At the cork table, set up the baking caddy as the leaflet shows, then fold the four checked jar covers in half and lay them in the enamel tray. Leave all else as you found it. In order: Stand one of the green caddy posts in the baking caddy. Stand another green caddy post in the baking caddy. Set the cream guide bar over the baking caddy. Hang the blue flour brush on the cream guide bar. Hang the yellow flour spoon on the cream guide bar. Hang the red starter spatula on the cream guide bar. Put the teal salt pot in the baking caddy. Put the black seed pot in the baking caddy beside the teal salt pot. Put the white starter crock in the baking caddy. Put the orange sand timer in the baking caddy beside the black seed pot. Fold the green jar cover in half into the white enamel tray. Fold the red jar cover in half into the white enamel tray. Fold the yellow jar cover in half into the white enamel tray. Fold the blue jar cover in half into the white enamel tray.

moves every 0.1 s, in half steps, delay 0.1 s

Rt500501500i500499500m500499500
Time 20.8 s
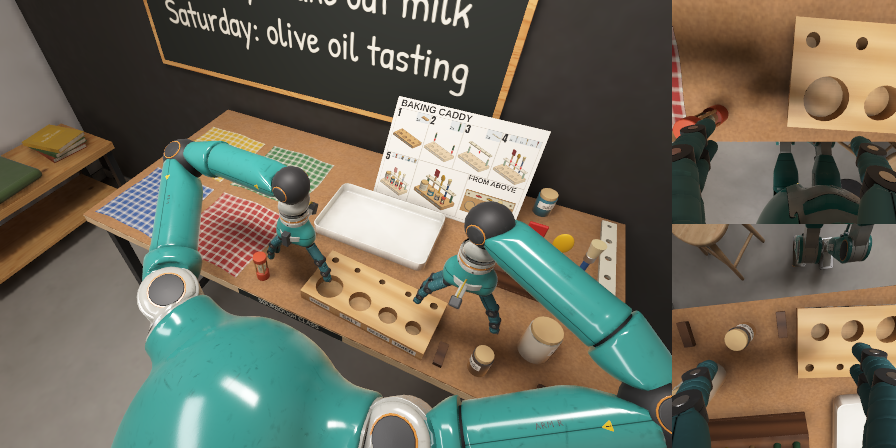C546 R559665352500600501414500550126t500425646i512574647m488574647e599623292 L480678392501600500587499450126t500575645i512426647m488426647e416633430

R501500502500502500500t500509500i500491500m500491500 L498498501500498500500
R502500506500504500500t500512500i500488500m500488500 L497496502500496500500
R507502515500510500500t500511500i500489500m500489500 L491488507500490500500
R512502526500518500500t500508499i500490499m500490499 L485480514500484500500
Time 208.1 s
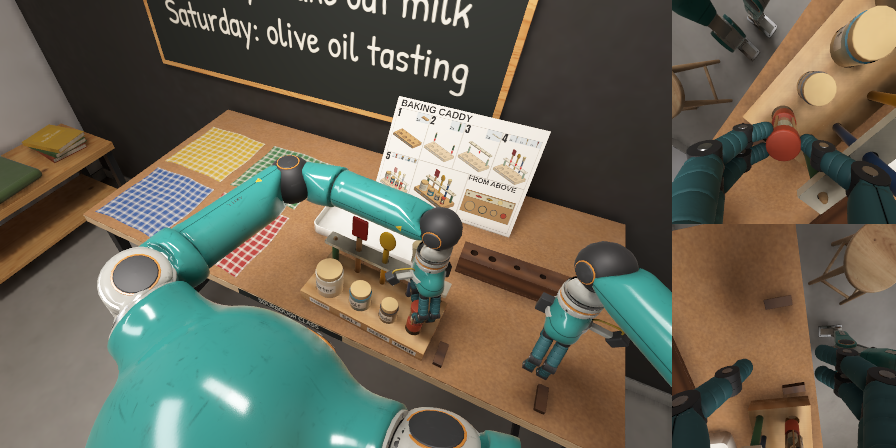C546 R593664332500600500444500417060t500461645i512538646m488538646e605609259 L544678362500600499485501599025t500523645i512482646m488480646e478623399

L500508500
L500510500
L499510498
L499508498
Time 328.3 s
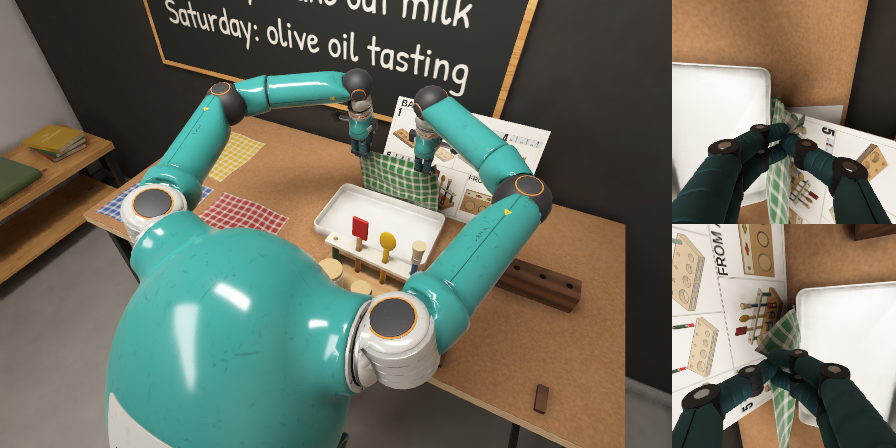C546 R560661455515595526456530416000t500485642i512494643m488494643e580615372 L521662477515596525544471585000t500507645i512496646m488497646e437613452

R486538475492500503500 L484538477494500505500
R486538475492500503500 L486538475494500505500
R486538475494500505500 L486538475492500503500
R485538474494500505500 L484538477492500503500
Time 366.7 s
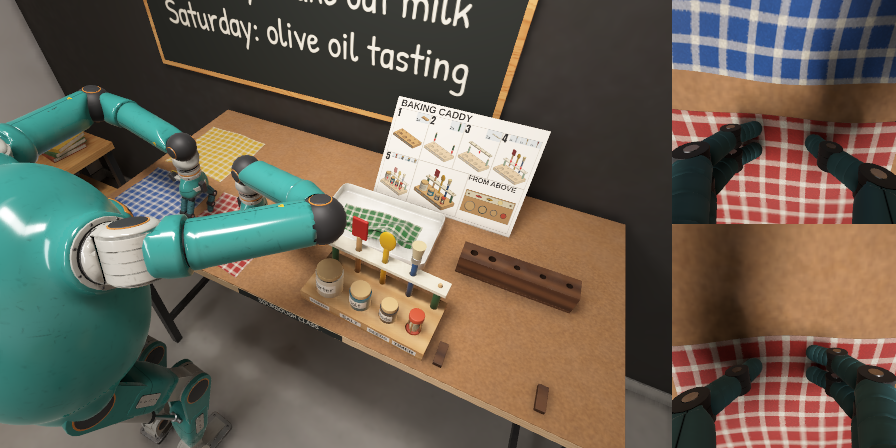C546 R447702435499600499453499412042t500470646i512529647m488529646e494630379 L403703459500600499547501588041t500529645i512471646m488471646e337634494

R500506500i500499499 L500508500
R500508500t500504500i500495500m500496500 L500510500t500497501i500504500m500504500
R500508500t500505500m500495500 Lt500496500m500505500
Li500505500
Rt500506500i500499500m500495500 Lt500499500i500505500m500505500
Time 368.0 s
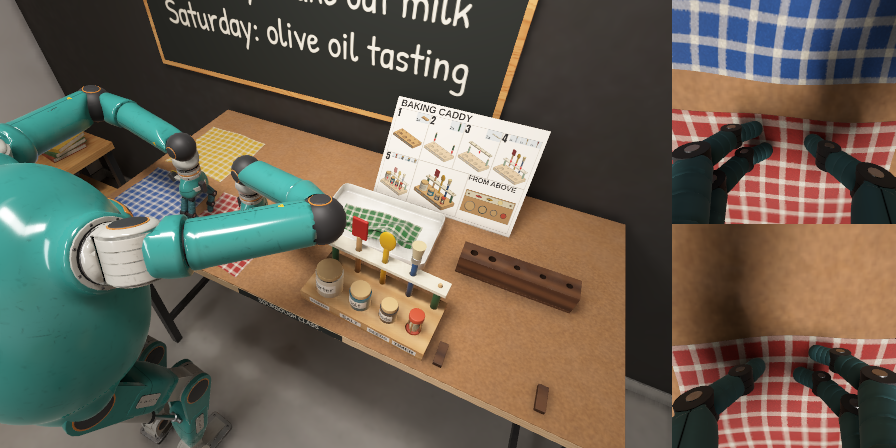C546 R448702435500600500453500412033t500473646i512532647m488514646e494630379 L403703459500600499547500588035t500529646i512471647m488482647e337634494

Rt500501500m500495500 Lt500499500m500502500
Rm500495500 L500512500t500487496i500509498m500510496
Rm500495500 Lt500476491i500518495m500518492
Rm500495500 Lt500468486i500523492m500524489
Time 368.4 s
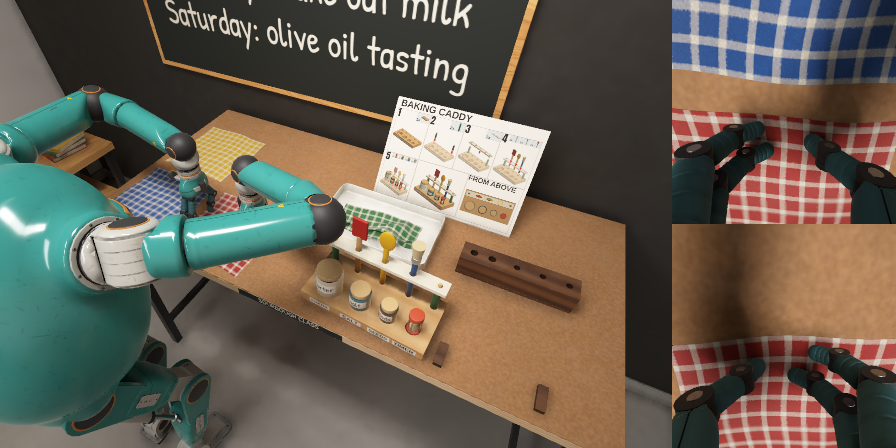C546 R448702435499600499453499412030t500473646i512531647m488509647e494630379 L403703459500600499547500588020t500521643i512478645m488490644e337634494

Ri500501500m500495500 Lt500475489i500519494
Rm500495500 Lt500486495i500515496m500512496
Rm500495500 Lt500488496m500513496
Rt500506498i500496499m500496498 Lt500487495i500507498m500515495
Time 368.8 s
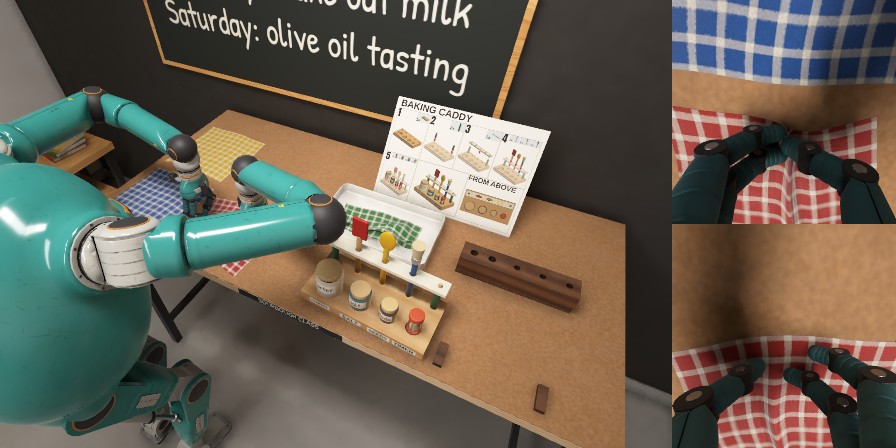C546 R448702435499600499453499412029t500473646i512531647m488506647e494630379 L403704459500600499547501588000t500506639i512494641m488497642e337635494

Rt500518494i500487497m500488494 Lt500486493i500508497m500516493
Rt500528489i500479494m500481489 Lt500485492i500509496m500517492
Rt500527488i500477493m500481489 Li500509496m500518492
Rt500519491i500481495m500483491 Li500509496
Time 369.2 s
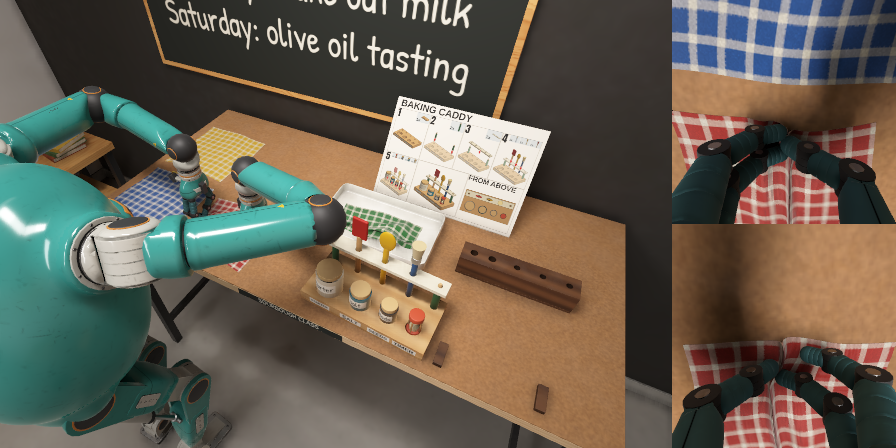C546 R447703435499600499453498412001t500489641i512514642m488499643e494631379 L403704459500600499547501588000t500506640i512495642m488497643e337634494

Rt500518491m500481491 Lt500484492i500509496
Rt500518491i500493499m500480491 Li500509496m500518491
Rt500519490m500480490 Li500510496
Rt500520490i500493498 Lt500483491m500519491
Rt500521489 Li500511495
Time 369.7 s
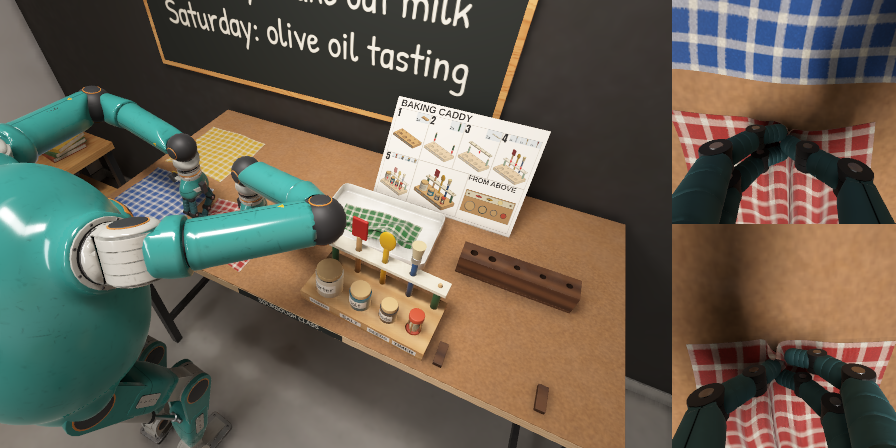C546 R447703435499600499453499412000t500489642i512508641m488498645e494630379 L403704459500600499547501588000t500505641i512495643m488498644e337634494

Lm500520490
Rt500521489i500494498 Lt500482490
Ri500494498
R503500500t500521489 L500502500
R502496499 L500498500i500511494
R502490499t500522488i500494498 L500494500m500521489
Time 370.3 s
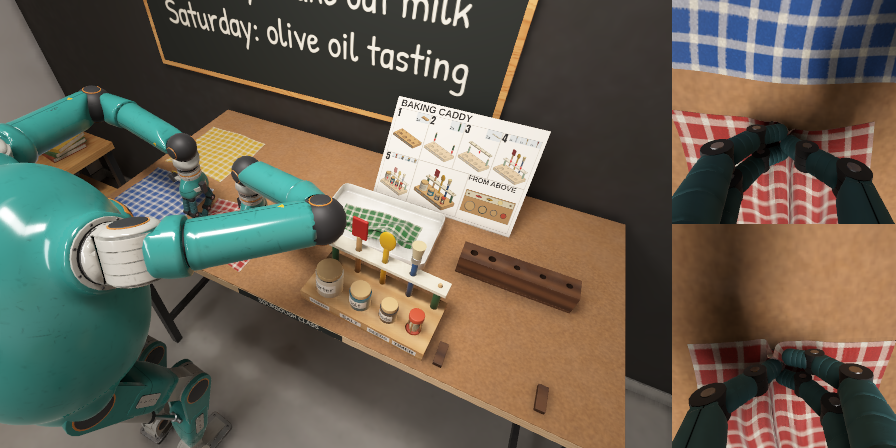C546 R447703435499600499453499412000t500489643i512506641m488499645e494630379 L403703459500600499547501588000t500505641i512495643m488498645e337634494

R500486500 L500488500t500481489i500512494
R500484500m500479488 L498484501
R500484500 L498482501
R501480502t500522488 L500480500
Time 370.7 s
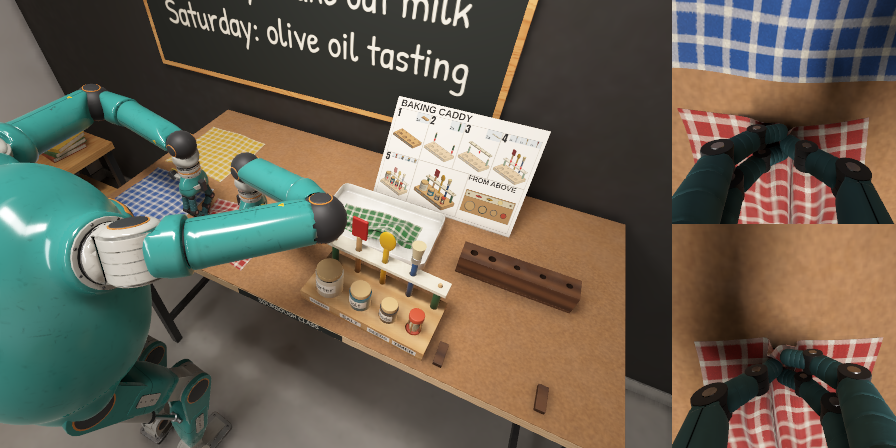C546 R447699435499600499453499412000t500490643i512505640m488499646e494628379 L403700459500600499547501588000t500505642i512495643m488498645e337632494

R501476502 L500476500m500521488
R500472503i500495499 L501472502
R498470501502500499500 L501470502503500500500
R500470503t500522487 L500472500i500512494
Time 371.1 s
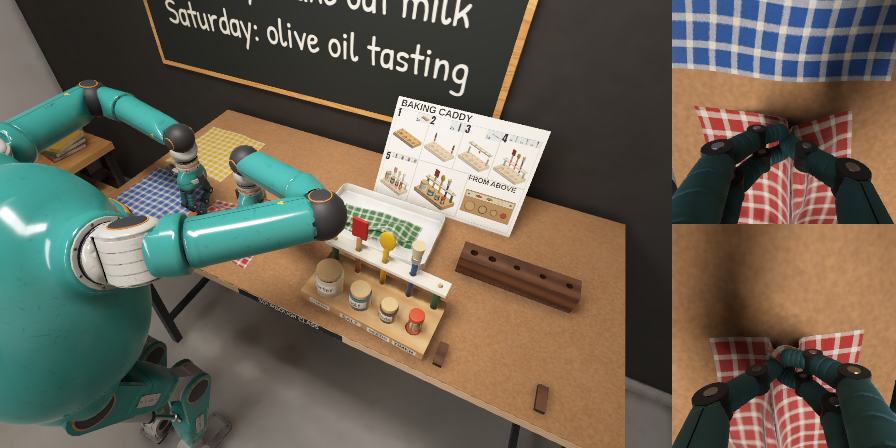C546 R447694435499600499453499412000t500490643i512505641m488500646e494625378 L403695459500600499547501588000t500505642i512495643m488498645e337629494

R501472502i500494498 L502472499500498500500
R501478502 L501476502
R498484501500498500500 L501482502500500500500
R498490501m500478487
